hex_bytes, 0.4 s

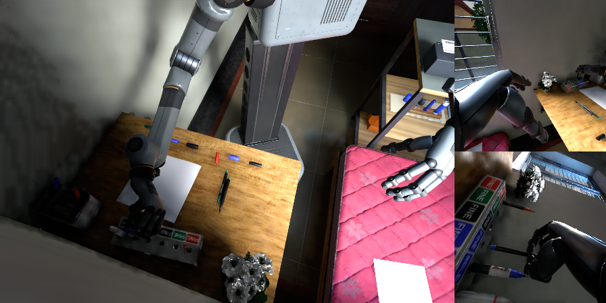R -232 610 124, -44 31 -84, 83 -23 -52, 0, tips 17 34 107, 25 54 109, 6 44 68, -13 41 61. L 357 488 246, -63 77 7, 33 18 92, 96, tips 17 13 122, 29 -106 123, 6 -107 125, -18 -107 121. Base. Camera 754, -1 86 51, 100 1 0

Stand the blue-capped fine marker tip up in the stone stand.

8677E98277C979584DFFF800800800800800800800800800800800800800800800800800800000800800800800800800800800800800800800800800800
